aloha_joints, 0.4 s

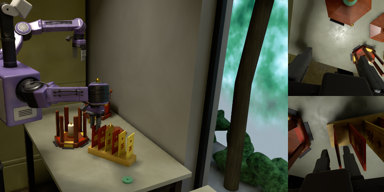R joints 106 56 63 123 -64 -88 70, 413 -196 153, 0 0 -100, 35 -94 0, 30. L joints 140 26 40 65 -5 -113 57, 580 259 437, 0 0 -100, 0 -100 0, 94. Torso joints 803. Base. Camera -452 -1529 885, 64 70 -32, 75 -66 5
[2.444, 0.449, 0.697, 1.131, -0.081, -1.972, 0.993, 1.00, 1.852, 0.986, 1.095, 2.153, -1.125, -1.532, 1.222, 0.32, 0.803, 0.000, 0.000, 0.000]

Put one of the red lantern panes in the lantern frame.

[2.444, 0.448, 0.697, 1.131, -0.081, -1.972, 0.993, 1.00, 1.851, 0.985, 1.095, 2.152, -1.126, -1.531, 1.221, 0.01, 0.803, 0.000, 0.000, 0.000]
